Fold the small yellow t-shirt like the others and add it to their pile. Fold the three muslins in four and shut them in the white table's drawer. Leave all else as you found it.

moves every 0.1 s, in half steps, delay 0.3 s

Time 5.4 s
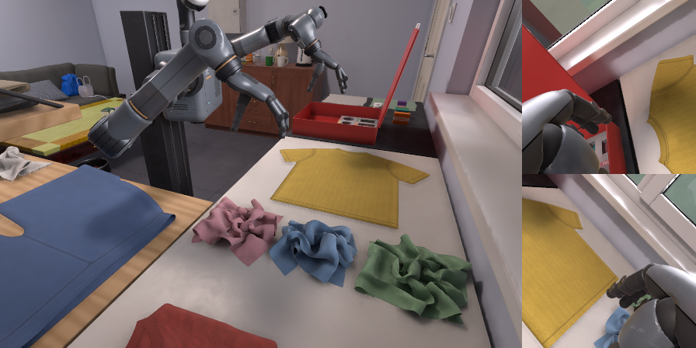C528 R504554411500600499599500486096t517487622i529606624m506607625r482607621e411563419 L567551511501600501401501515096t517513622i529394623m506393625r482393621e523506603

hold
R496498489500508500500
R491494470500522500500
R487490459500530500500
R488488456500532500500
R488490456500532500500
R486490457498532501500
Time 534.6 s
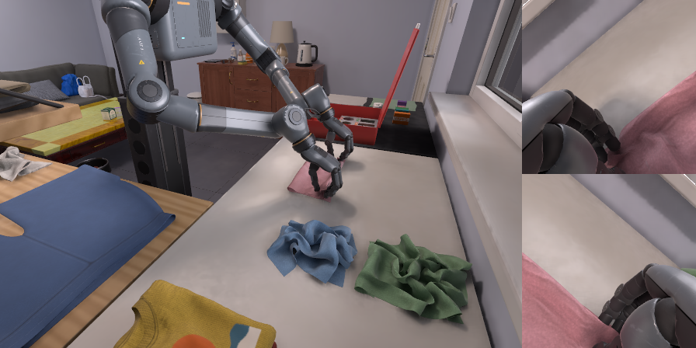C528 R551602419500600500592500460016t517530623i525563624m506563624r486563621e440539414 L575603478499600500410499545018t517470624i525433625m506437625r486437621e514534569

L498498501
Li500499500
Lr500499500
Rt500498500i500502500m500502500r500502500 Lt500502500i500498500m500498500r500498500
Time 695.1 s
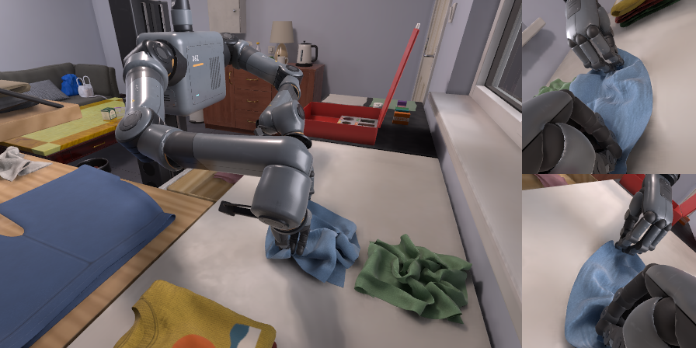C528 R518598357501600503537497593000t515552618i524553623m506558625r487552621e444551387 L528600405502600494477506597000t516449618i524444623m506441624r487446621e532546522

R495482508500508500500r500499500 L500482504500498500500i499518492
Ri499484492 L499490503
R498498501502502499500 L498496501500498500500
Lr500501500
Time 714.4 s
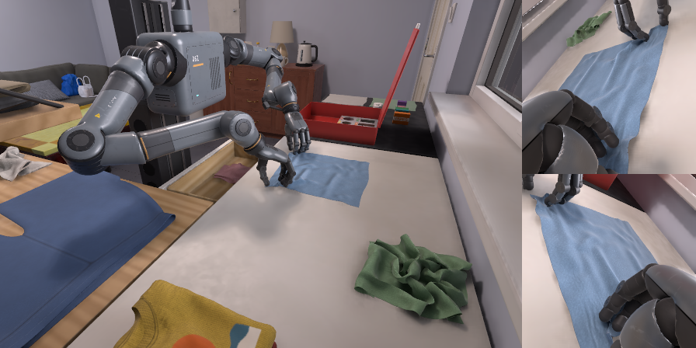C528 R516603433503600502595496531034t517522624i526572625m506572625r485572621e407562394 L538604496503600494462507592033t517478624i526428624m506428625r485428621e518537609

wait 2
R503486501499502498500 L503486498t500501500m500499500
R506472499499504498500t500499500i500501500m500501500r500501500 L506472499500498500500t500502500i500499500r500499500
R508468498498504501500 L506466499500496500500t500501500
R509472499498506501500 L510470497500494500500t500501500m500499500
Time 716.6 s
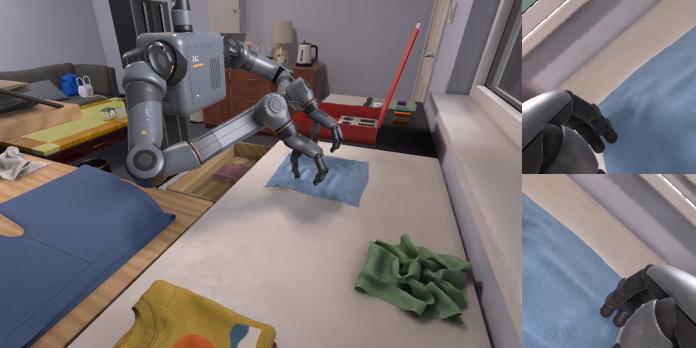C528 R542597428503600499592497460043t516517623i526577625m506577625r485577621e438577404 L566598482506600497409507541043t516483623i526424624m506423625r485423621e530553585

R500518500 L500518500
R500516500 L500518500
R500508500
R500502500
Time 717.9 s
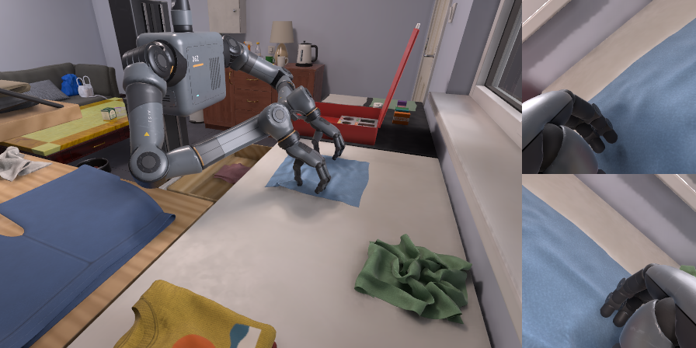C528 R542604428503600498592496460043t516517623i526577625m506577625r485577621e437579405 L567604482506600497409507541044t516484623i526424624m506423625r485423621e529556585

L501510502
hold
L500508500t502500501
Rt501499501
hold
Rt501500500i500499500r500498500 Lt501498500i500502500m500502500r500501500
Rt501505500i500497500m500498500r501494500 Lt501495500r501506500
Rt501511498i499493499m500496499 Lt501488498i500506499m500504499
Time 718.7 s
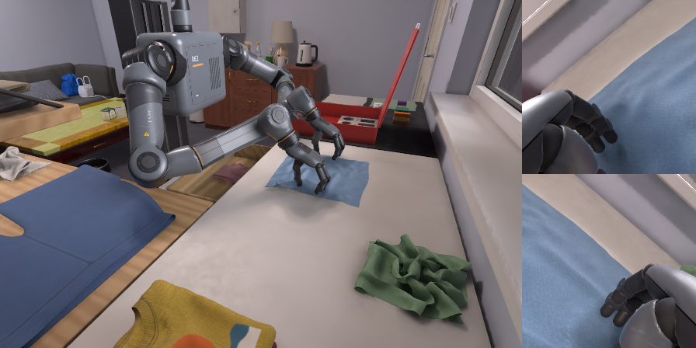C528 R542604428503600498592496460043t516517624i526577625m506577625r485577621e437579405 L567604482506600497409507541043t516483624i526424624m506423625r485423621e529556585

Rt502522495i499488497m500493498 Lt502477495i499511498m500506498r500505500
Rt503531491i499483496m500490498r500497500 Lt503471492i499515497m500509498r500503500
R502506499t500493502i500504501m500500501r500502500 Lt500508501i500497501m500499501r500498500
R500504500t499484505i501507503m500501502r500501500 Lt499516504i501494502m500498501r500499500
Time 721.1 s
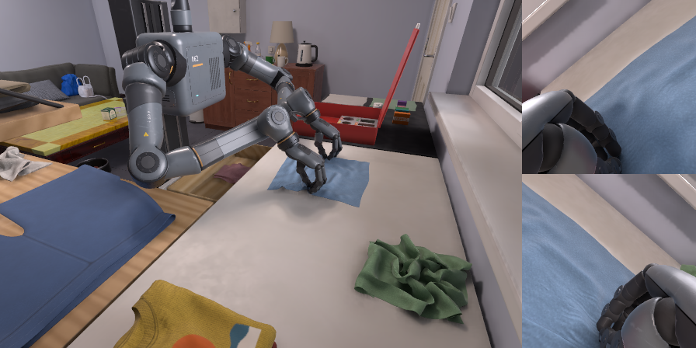C528 R542605428504600498591496460000t517546619i524556622m506559622r486558621e436579405 L567605482507600497409507541001t518458621i525442623m506439623r486441621e529556585

Rt500495502i500503501m500502501r500499500 L500508500t501487495i499508497m500505499
Rt501503499i500499500m500499500 L500508500
Rt501511496i500494498m500497499 Lt501492497m500503499r500501500
R500508500t501512495i499493497r500499500 L500510500t500511504i500498502m500499502r500499500
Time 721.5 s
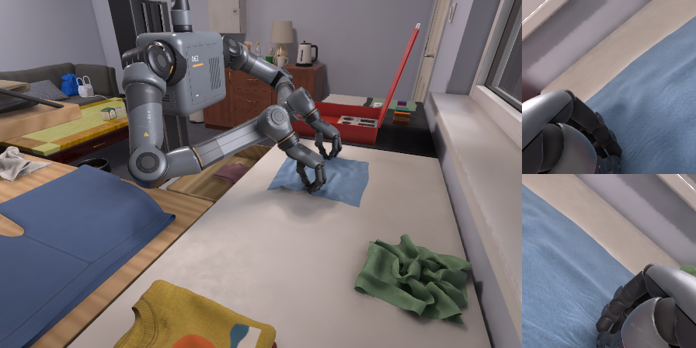C528 R542604428504600498591495460000t517542621i524557624m506559624r486558621e436579405 L567605482507600497409508541000t518454620i524444623m506442623r487443621e529556585

Rt503519491i499489495m500495498r500499500 Lt500508503i500497501m500497501r500501500
Rt503518491i499488495m500495498 Lt501499500i500501500m500500501r500502500
R500508500t503516492i499489496 Lt500506502i500498501m500498501r500501500
Rt503515493r500499500 L501508502t501500500i500502500m500501500r500502500
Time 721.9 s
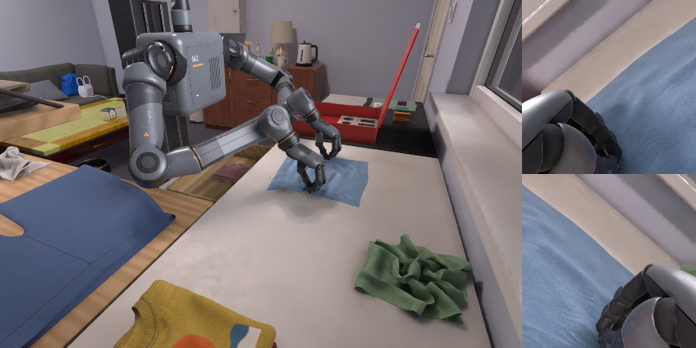C528 R542604428504600498591496460000t517547619i524555623m506558623r487556621e436579405 L567605482507600496409508541000t517456621i524444624m506443623r487443621e529556585

Rt503513494i499490496 Lt501493497i500505498m500502499
Rt504517492i499488495m500494498r500499500 Lt502486494i499509496m500504498
Rt505522488i499485493m500492497 Lt504476487i499515493m500507497
Rt505523487i499484493r500499500 Lt504476487i499516493m500507497
R502502499500500500500m500491497 L502502499500500500500t500509504i500498501m500498502r500503500
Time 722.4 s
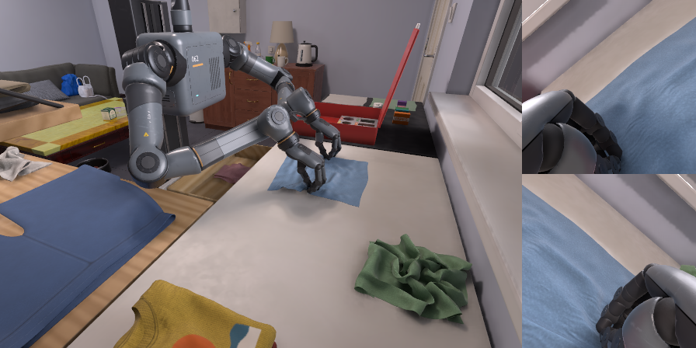C528 R542604428504600498591496460000t516548619i524555623m506558623r487555621e436579405 L567605482507600496409508541000t517454620i524445623m506444623r487446621e529556585

Lt501507504i500500501m500501502r501506500
Ri499483492m500490496r500499500 Lt501505504i500501502
R500502500t505523487 Lt500501502i500503501m500503501
Lt500500502i500505500m500504501
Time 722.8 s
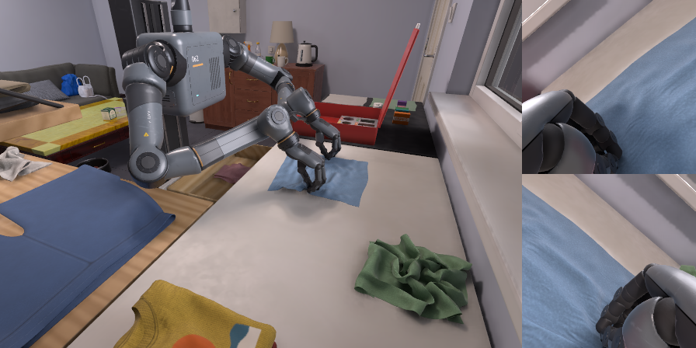C528 R543604428504600498591495460000t516549619i524555623m506558624r487554621e436579405 L567605482507600496409508541000t516455622i524444624m506445624r487449621e529556585

Lt500499501i499507499m500505500
Li499508498m500506499
Lt502486495i499511496m500505497
Lt504473488i499518492m500509495
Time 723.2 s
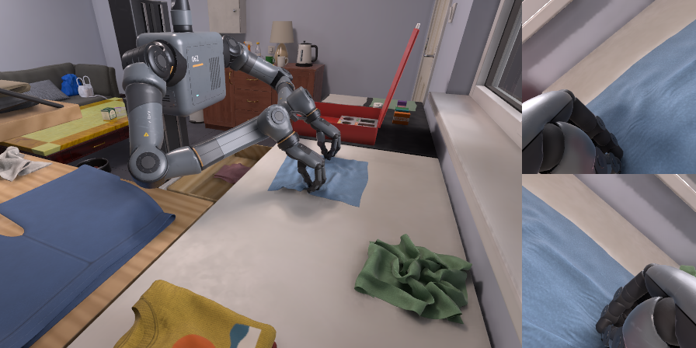C528 R542604428504600498591495460000t516550619i524555623m506558624r487553621e436579405 L567604482507600496409508541000t516455624i524445626m506448625r487452621e529556585

R500504500t505518490i499485494m500491496 Lt503477490i499515494m500506496r500499500
R502506499t503505498i499492498m500494498r500502500 L501506502t502492496i500506497m500501498r500495500
Rt501490504i500500501m500498500r500504500 Lt501506499i500497499m500495499r499492500
R500508500t501486504i500502500m500500501r500504500 Lt501510500i501493500m500494500r499492500
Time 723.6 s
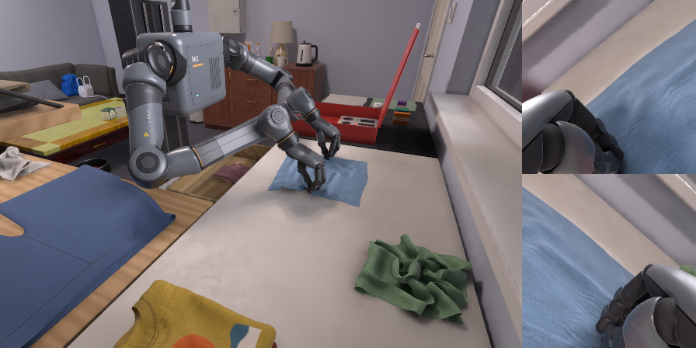C528 R542604428504600498591495460000t516550619i524555623m506558624r487553621e436579405 L567605482507600496409508541000t516454624i524447625m506449625r487452621e529556585

Rt501486504i500503501m500502501r500503500 Li500496499
Rt501491502i500504501 Lt500509502r500497500
Rt500491502m500502501 Lt500508502
Ri500501500 Lt500507502r500501500
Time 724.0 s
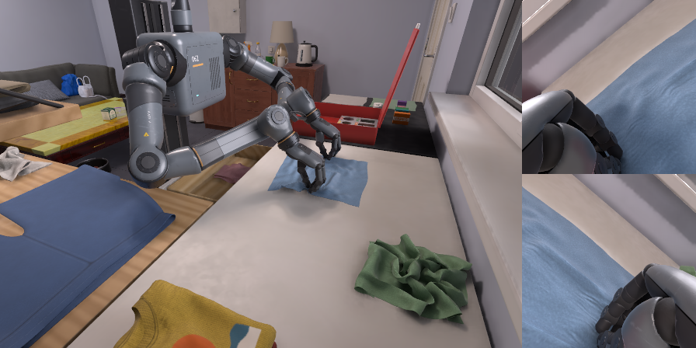C528 R543604427505600498591495460000t517541622i524557624m506556624r487557621e436579405 L567605482507600496409508541000t517458622i524442625m506443624r487443621e529556585

Rt500500501i500495500m500495500r500495500 L500506500t500500501i500504500m500505500r500505500
R498508501 Lt499499501
Ri499495500m500495500r500495500 L500508500t500498501i500504500m500505500r501506500
R500508500t500502501i499494500m500495500r500495500 Lt500497501i500504500m500505500r501506500
Ri499494499m500495500r500495500 Lt500497500i500504500m500505500
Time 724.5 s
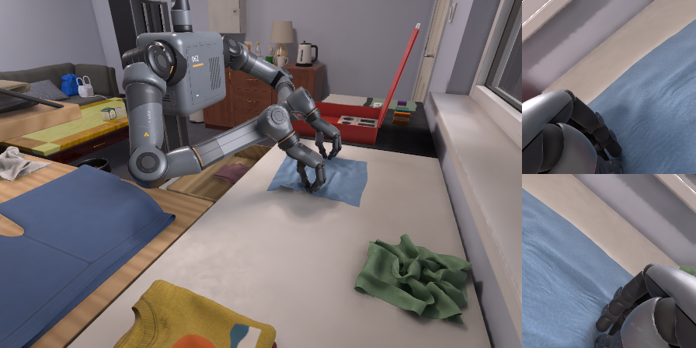C528 R543604427504600498591495460000t517540623i524556625m506555625r487556621e436579405 L567605482507600496409508541000t517460623i524443624m506445625r487445621e529556585

Rt500503501m500495500r500496500 Lt500495500i500505500m500505500
Rt500505500m500498499 L503508501i499506499m500504499
R500510500t501510496i499492497m500495497 Lt501490497i499507498m500504498
Rt503525489i499483493m500491495r500499500 Lt503475490i499515494m500509496
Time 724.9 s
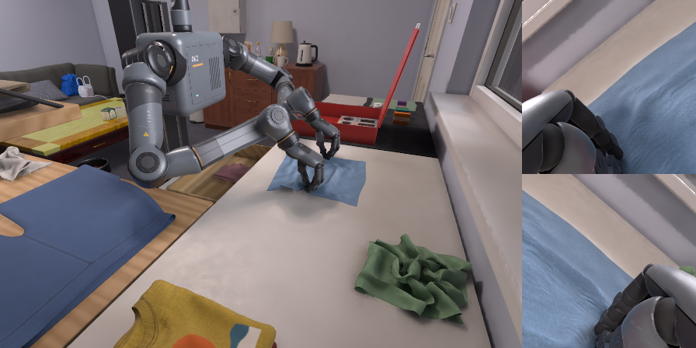C528 R543604428505600498591495460000t517541624i524552625m506551626r487549621e436579405 L567604482507600496409508541000t517458624i524446625m506450625r487452621e529556585

Rt505536480i498476488m500488493 Lt505463481i498522489m500512493
R502506499t506536479i498475487m500489494 Lt506461478i498523488m500513492
R502506499t506535480 Lt507462479
Lm500512493
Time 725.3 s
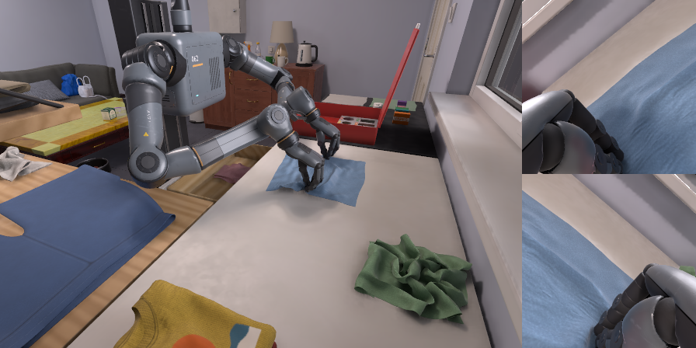C528 R542604428504600498591495460000t516544623i524552625m506547624r487548621e436579405 L567604482507600496409508541000t516456624i524448625m506451625r487452621e529556584

R500508500i498475488 Lt507464480
L501508502
hold
hold
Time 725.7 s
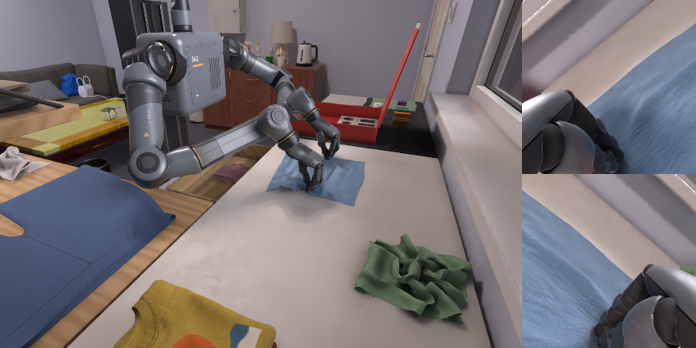C528 R542604428504600498591495460000t516546623i524552625m506547624r487547621e436579405 L567605482507600496409508541000t516454623i524448625m506451625r487452621e529556584

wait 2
R502498499 L503500501
R503490498 L503490501
R503480498 L503482501
R501476497 L503476501501500502500m500513493
R501476497 L502476499
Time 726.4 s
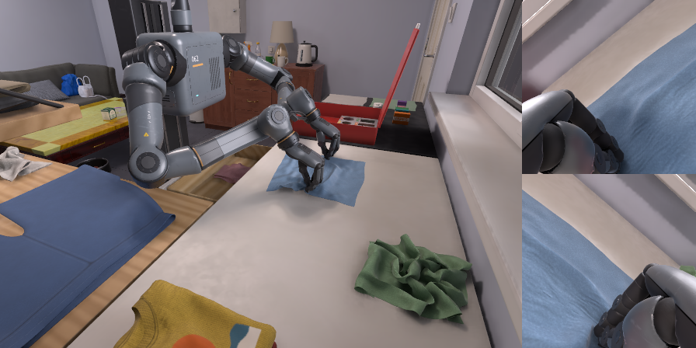C528 R543604428504600498591496460000t516546623i524551625m506547624r487547621e437579405 L567604482507600497409508541000t516454623i524448625m506451625r487452621e529556585

R503478498 L502478499
R503478498 L502480499t501504500i500501499m500498499r500497500
R502478499t501497501i500500499m500504501r500504500 L503480501
R502478499 L503478501500498500500m500499499r500497500
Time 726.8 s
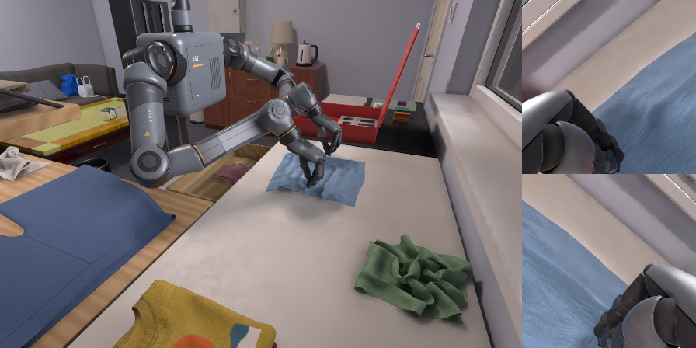C528 R543599427504600498591496460000t516546623i524551625m506547624r487547621e438578404 L568600482506600497409507541000t516453623i524448625m506450626r487452621e530554584

R502480499i500499499 L502480499t501493497i499506498m500502499
R502488499t500504498i500495498m500501499 L501488497t501488495i499508497m500503498
Rt501508497i499492497m500499499 Lt501494498i500504499m500501500
Lt501498499i500502499
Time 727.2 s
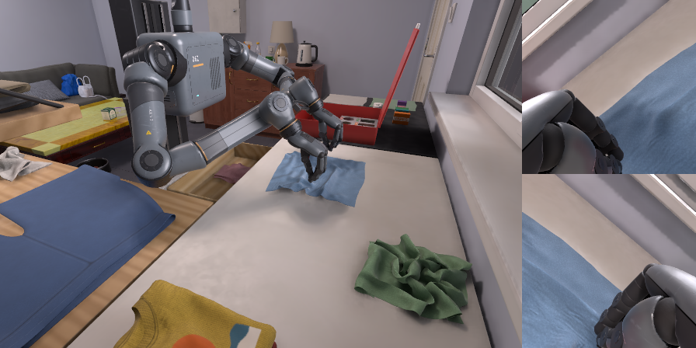C528 R544594427504600498591495460000t517544624i524554625m506549624r487551621e440577404 L568595482506600497409507540000t516458624i524447625m506449625r487449621e531553584

Rt500506498i499493498m500499500 Lm500501500
Rt500499500i500497499m500502501 Lt500498499m500500499
Rt499499500
Rt499499499
Lm500501500
Rt500501499
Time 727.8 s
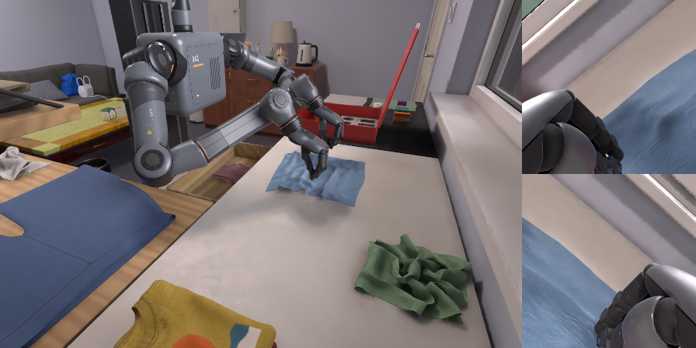C528 R544593427504600498591496460000t517544623i524554625m506550624r487551621e441577404 L568594482506600497409507540000t516457623i524447625m506449624r487449621e531552584

Lm500501500
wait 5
Lt500498499
hold
Rt499501499
hold
Li500502500
hold
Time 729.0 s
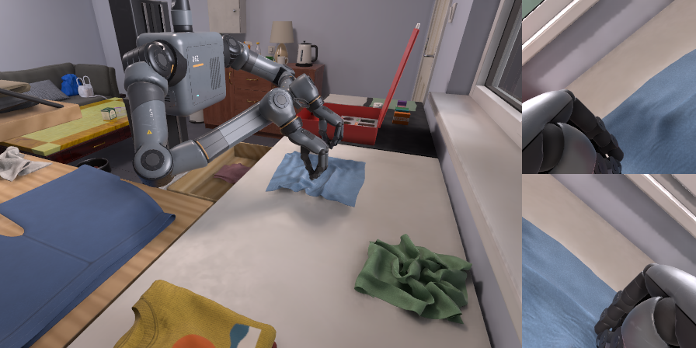C528 R544593427504600498591496460000t516543622i524553625m506550624r487551621e441577404 L568594482506600497409507540000t516458623i524447625m506449624r487449621e531552584

R498500501t500501500i500499500r500501500 L498500501t500498499i500501500
R498502501t500497500i500502500m500504500r500503500 L498502501t500502500i500498500m500497500r500497500
R497504499t500492501i501506501m500508501r499506500 L496504500t500506500i501494500m500494500r500495500
R497506499t500487501i501513502m500510501r499508500 L495506499t500512500i501489500m500488501r499492499
R497506499t500493501i501506500m500506501 L495506499t500507501i501495500m500495501r500495500
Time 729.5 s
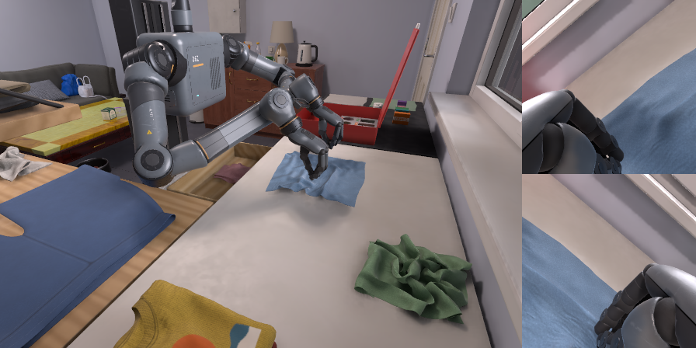C528 R544593427504600498592496460000t516542622i524554625m506552624r487552621e440577404 L568594482506600497409507540000t516458623i524447625m506449624r487448621e531552584

R497504499t500492500i501507499m500508500r499508500 L496504500t500508501i501493500m500493500r499492500
R497504499t500497500i500501498m500504499r500504500 L496504500
R498504501t500493500i501507499m500508499r499508500 L497504499t501508500i501492500m500492500r499491500
R498504501502500499500t500497500i500503500m500503500r500504500 L497504499t501503500i500497500m500497500r500497500
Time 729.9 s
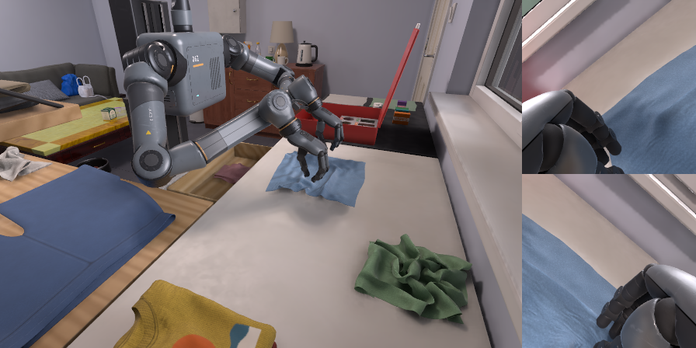C528 R543594427504600498591496460014t516531623i525563626m506561625r486561621e439577404 L567595482506600497409507540013t516468623i525439625m506440625r486440621e531553584

R497504499t500493500i501507500m500507500r499508500 L496504500t500506500i501494500m500493500r499493500
R497504499i500504500m500504500r500504500 L496506500t500502500i500498500m500497500r500497500
R497504499t501493501i501507500m500507500r499507500 L496506500t500507500i501493500m500492500r499492500
R497506499t501497501i500503500m500503500r500503500 L496504500t500503500i500498500m500497500r500497500
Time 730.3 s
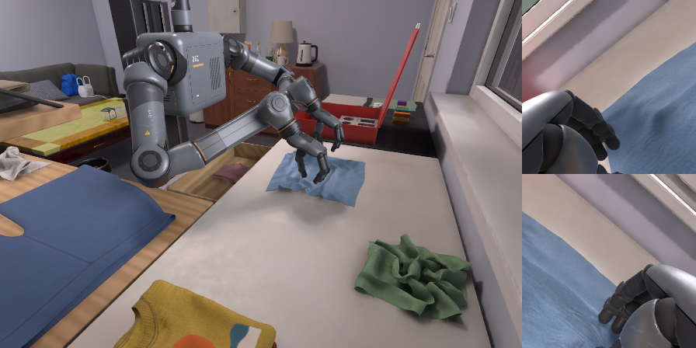C528 R543595427504600499591496460026t516526623i525569625m506568625r486568621e438578404 L566596482506600497409507540025t517474624i525432625m506433625r486433621e530554584

R497506499t500493500i501506500m500507500r499507500 L495504499t500507500i501493500m500493500r499493500
R498504501t500497500i500503500m500503500r500503500 L496504500t500503500i500498500m500498500r500498500
R498504501t500492500i501507500m500507500r499507500 L496504500502500499500t500507500i501493500m500493500r499493500
R497504499t500497500i500502500m500502500r500503500 L496504500t500503500i500498500m500498500r500498500
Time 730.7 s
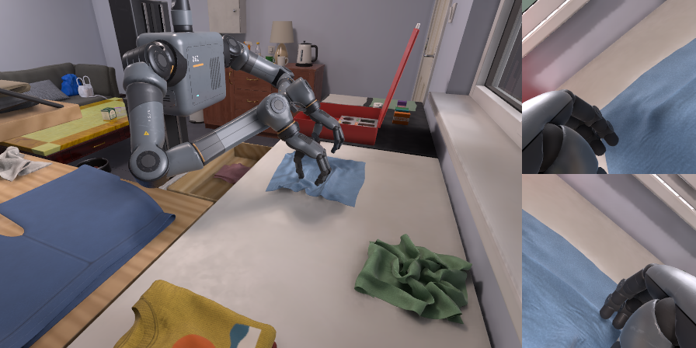C528 R542596427504600499591496460039t517519624i526575625m506575625r485575621e437578404 L565597481506600497409507540037t516480624i526426625m506426625r485426621e530554584

R497504499t500493500i501507500m500507500r499507500 L497504499t500507500i501493500m500493500r499493500
R497504499t500497500i500502500m500503500r500503500 L497506499t500503500i500498500m500498500r500498500
R498504501501500502500t500493500i501507500m500508500r499507500 L496506500t500507500i501493500m500493500r499493500
R498506501t500494500i501506500r499506500 L496506500t500508500i501493500m500493500r499493500
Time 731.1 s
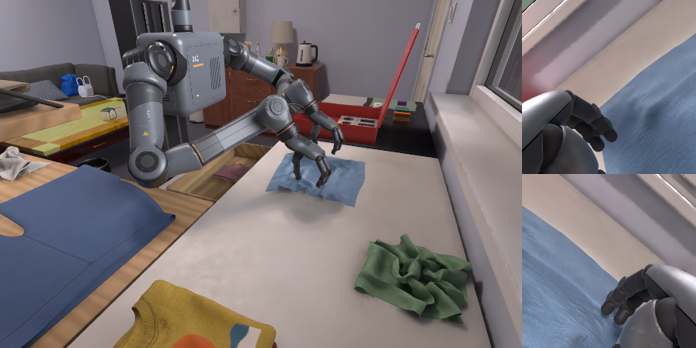C528 R542597426504600499591496460051t517513624i527581625m506581625r484581621e437578404 L564598482507600498409507540049t516486624i526421625m506420625r484420621e530555584

R498510501 L497510499
R498514501 L500512500e501498502
R500514500 L500514500
R500514500 L500512500
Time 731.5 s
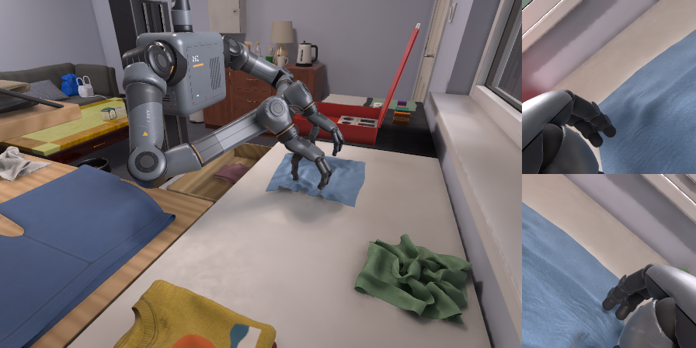C528 R541599427503600499592496460066t517506624i527588625m506588625r484589621e436578404 L564600481506600498409507540065t516494624i527413625m506412625r484412621e530556584

R500514500 L500514500
R500510500 L500510500
R500506500
hold
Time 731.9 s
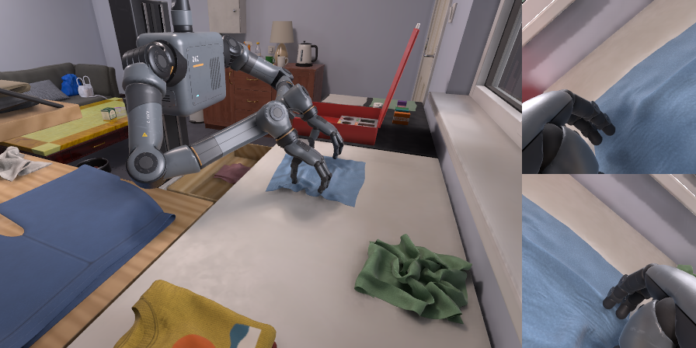C528 R541602427503600499591496460067t517505624i527589625m506588625r484589621e435579405 L564603482506600498409507540067t516495624i527412625m506412625r484411621e529556584

hold
L500500500
L500502500
R500504500 L500506500
R500506500 L500508500
R500508500 L500508500t501500500
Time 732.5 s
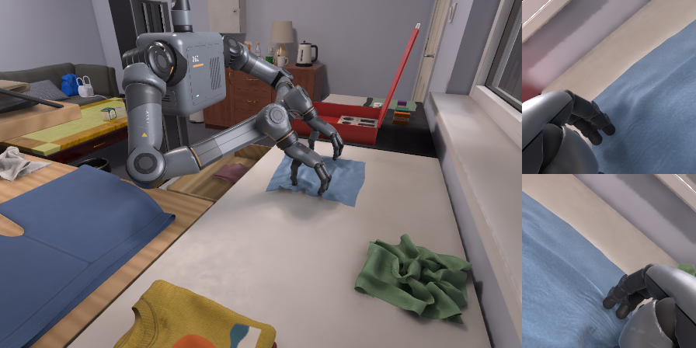C528 R541603427503600499591496460067t517505624i527589625m506588625r484589621e435579405 L564604481506600498409507540067t516495624i527412625m506412625r484411621e529557584

R500510500
L500510500
R500510500
hold
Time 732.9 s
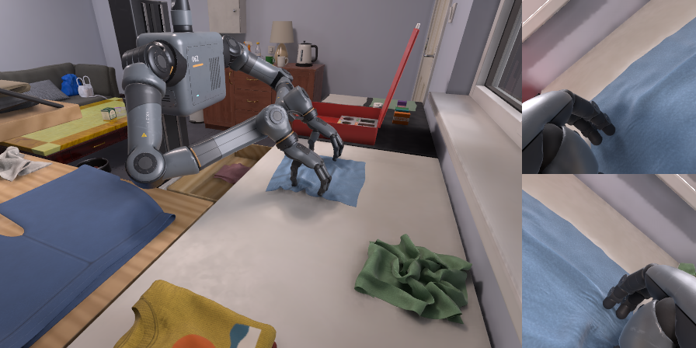C528 R541604427504600499591496460067t516505624i527589625m506588625r484589621e435579405 L564604481506600498409507540067t516496623i527412625m506412625r484411621e529557584

Rt501499500
L500508500
Lt502499501
hold
Rt502499500
L498510501t503499500
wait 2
Lt503499500
hold
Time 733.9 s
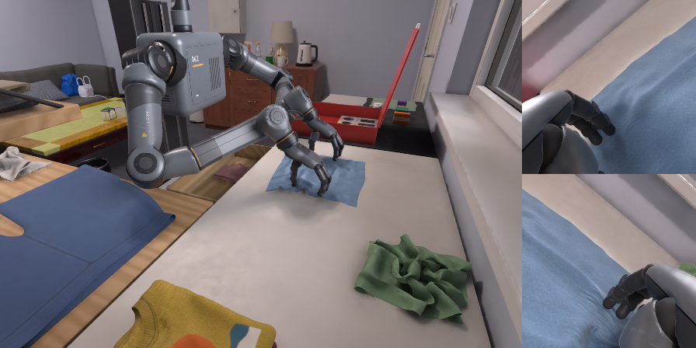C528 R541604427503600499592497460067t516505623i527589625m506588625r484589621e435579405 L564604481506600498409506540067t516495624i527412625m506412625r484411621e529557583

hold
L500510500500500500500
R500510500500500500500 L500508500501500502500
R500510500501500502500 L502508499500500504500
R500510500502500503500 L502508499500500504500
L500508500502500503500
R500508500t502499500
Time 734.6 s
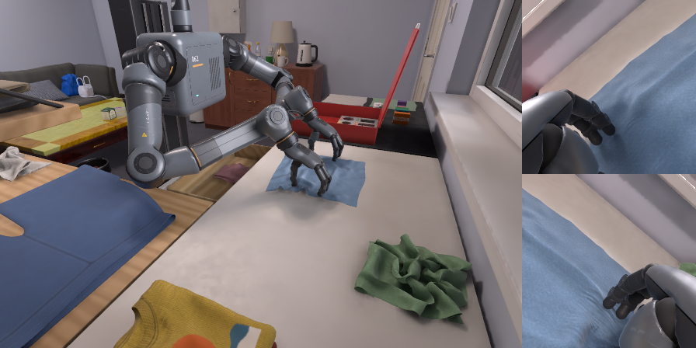C528 R541604427502600500592498460067t517505623i527589625m506588625r484589621e435579405 L564604482504600499409504541067t517495623i527412625m506412625r484411621e530556583

Lt502500500
L499508498
R500510500 Lt501500500
Rt500501501m500501500 L500508500m500499500
L500510500
hold
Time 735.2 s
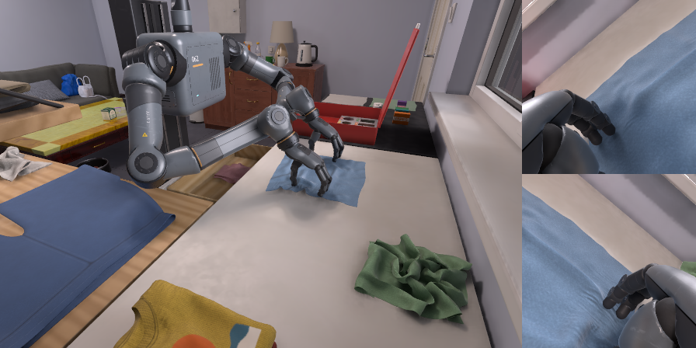C528 R541604427502600500592499460068t518504623i527589625m506588624r484589621e436579405 L564605481502600500409502541067t518495623i527412625m506411625r484411621e530556583

hold
Rt500503500i500498500m500499500r500496500 Lt501500501
Rt500510500i500494500m500497500r501494500 Lt500500501
Rt500518499i499490500m500494500
Ri499491500m500494500r500496500
Rt501512499m500494500r500495500 Lt500497500i500501500m500501500r500504500
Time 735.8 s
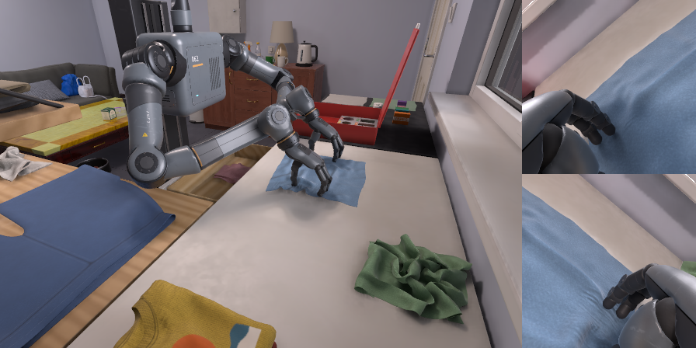C528 R541604427501600501592499460066t517505624i527586625m506588624r484586621e436579405 L564605481502600500409502541067t517495624i527412625m506411625r484411621e530556583

Ri500496499m500493499r501492500 Lt500490500i500505500m500504500
Rt500503500i500497500m500494500r501491500 Lt501482499i499509500m500506500r500504500
Rt500501500 Lt501481499i499509500r500503500
Rm500497500r500495500 Lt501486498i500506499m500506499r500505500
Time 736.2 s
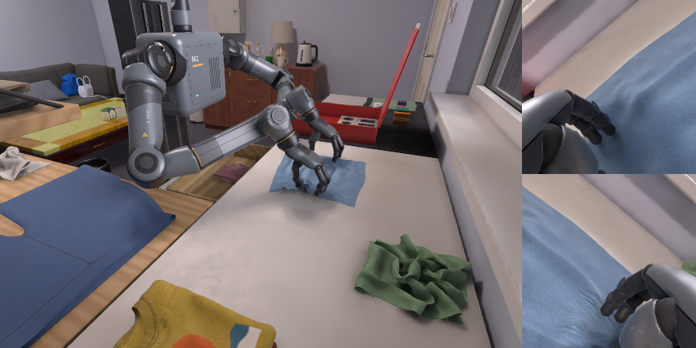C528 R541604427501600501592499460045t517518623i526577625m506581624r485579621e436579405 L564605481502600500409502541065t517494624i527413625m506412625r484414621e530556582

Ri500499500 Lt501492499i500505499m500507499r501509500
Ri500499500m500498500r500497500 Lt500497500m500507500r501510500
Lt500499500
Lm500503500r500505500
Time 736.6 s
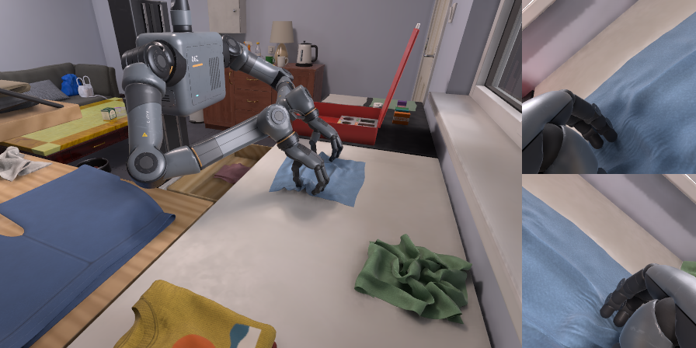C528 R541604427501600501592499460041t517518623i526575625m506576624r485571621e436579405 L563605481502600500409502541042t517479623i526423624m506420624r484420621e530556583

Rr500499500 Lt500500501m500502500r500503500
Rm500499500 Lr500503500
hold
Li500501500m500501500r500502500
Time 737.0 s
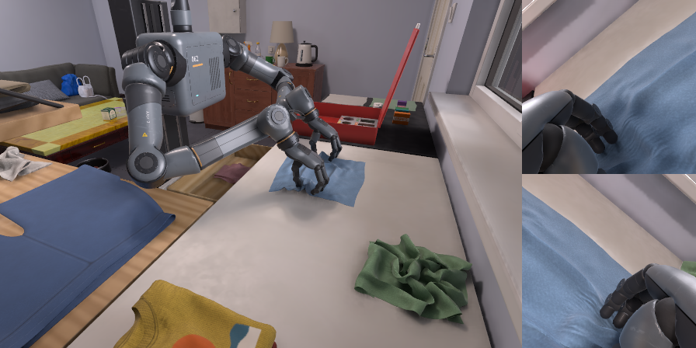C528 R541604427501600501592499460040t517518623i526575625m506575624r485569621e436579405 L564605481502600499409502541038t517480623i526425624m506425624r485429621e530556583

Ri500499500
R501510497499500503500 Lm500501500
Ri500501500m500501500r500503500 L503510501502500503500t500501499r500498500
R502510499500500504500i500501500r499506500 Lt500501500r500495500
R501510497501502506500 L503510501502500503500m500499500
Lr500497500
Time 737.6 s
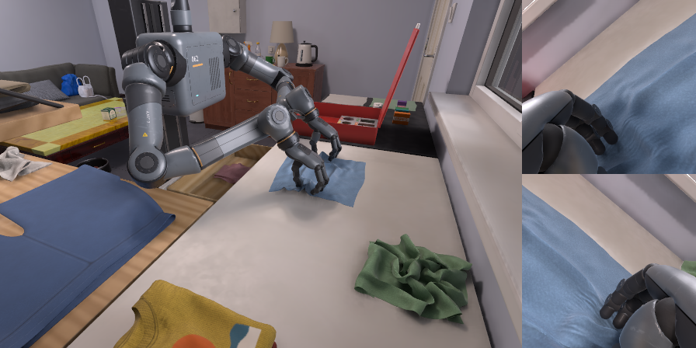C528 R541604427501600501592500460039t517518623i526574625m506574624r485570621e436579405 L564605481501600500409501541037t517479624i526425624m506426624r485431621e530556582

Rm500502501 Lt500501500i500500501m500499501
Ri500502500 L501510502501498502500r500499500
Ri500501500m500501501r500499500 Lt499500500r500501500
Rt500503500i500499500r500495500 Lt500497500i500501500m500500501r500504500
Rt500509499i500496500m500498500r501494500 Lt500491499i500504499m500502500r501506500
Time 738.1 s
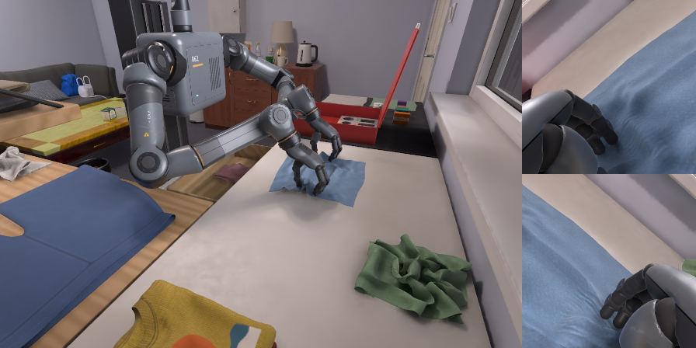C528 R541604427499600501591501459039t517519623i526574624m506574624r485575621e437579405 L564605481500600500409500541037t517480624i526426625m506427624r485426621e530556582

Rt501514498i499493499m500497500 Lt501488498i500506499m500503499
R499512498m500497500 Lt501492498r500503500
Rt501508498i499493499m500496499r500497500 L499512503t500496499m500502500r500503500
Rt500501500i500497500m500497500r500497500 Lt500501500i500501500
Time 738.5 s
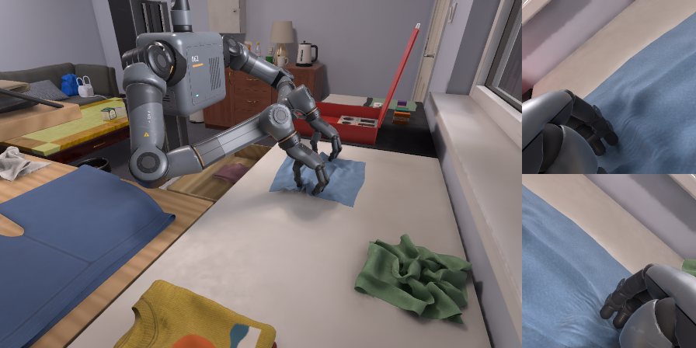C528 R541604427499600501591501459032t517524623i526573624m506573624r485570621e437579405 L564605481500600500408500540031t517475623i526428624m506428624r485430621e530556582

R498508501t499498501i500499501r500498500 Lt500499500i500502500m500501500
Rt499495502i500502501m500500501r500501500 Lm500501500r500501500
R500510500t499492502i500503501m500501501r500503500 Lt500494499i500505499m500503500r500501500
Rt499493501i500504501r500504500 Lt501492498i500506499m500503500
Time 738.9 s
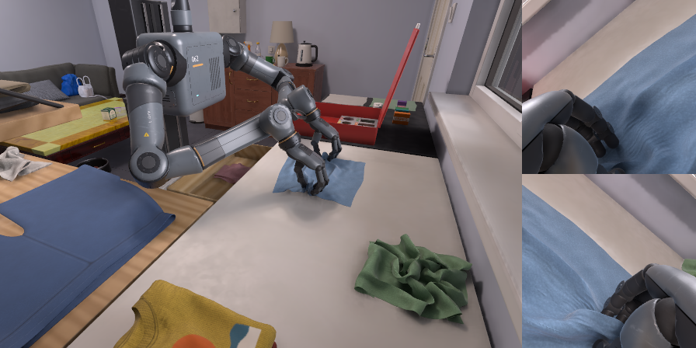C528 R541604427499600501591501459018t518533621i525566623m506569623r486567621e437579405 L564605481500600500408500540023t517470622i526431624m506430624r486434621e530556582

Rt500494501i500505501 Lt500494499r500501500
Rt500495501m500502501r500501500 Lt500499500i500502500r500502500
Ri501506501 Lt499503502i500499501r500502500
Rt500496500 Lt500505502m500500501r500502500
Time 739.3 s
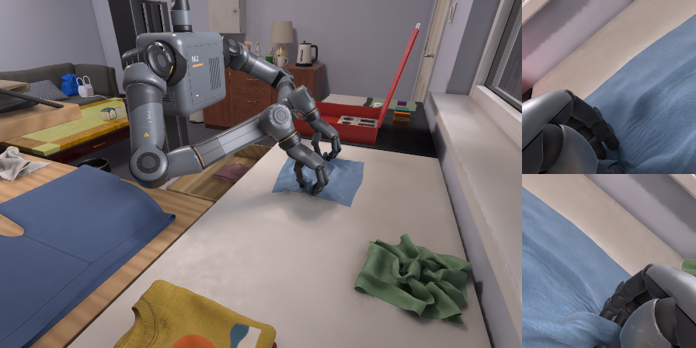C528 R541604427499600501591501459025t517526623i525566624m506569624r485570621e437579405 L564605481500600500408500540013t518464621i525436623m506433623r486435621e530556582

Rt500497500i500505501m500502501 Lt500505501i500498501r500502500
Lt500504501r500502500
Ri500505502m500502502 Lt499504501
Rr500499500 Li500498501m500500501
